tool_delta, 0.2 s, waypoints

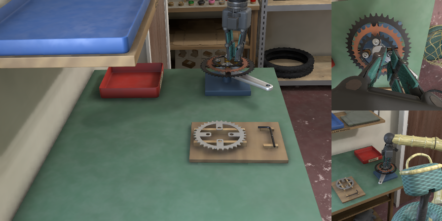R 197 544 1274, -2 100 -4, 90 0 -44, 14. Camera 667, -3 51 86, 100 6 0

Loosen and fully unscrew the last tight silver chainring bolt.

R498501506502500546500
